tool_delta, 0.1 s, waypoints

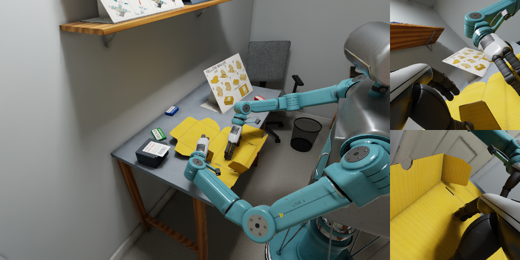R 157 719 776, -3 100 -2, -54 -3 -84, 96, tips 15 -12 122, 21 104 125, 4 106 125. L 16 648 720, 9 77 63, -12 64 -76, 52, tips 15 -14 124, 21 -81 126, 4 -80 125. Base. Camera 734, -3 60 80, 100 5 0

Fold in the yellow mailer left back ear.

R502498510500501501493t500505501i500502500m501495501 L541565453506496495499t500501500i500500500m500500500 B500500500
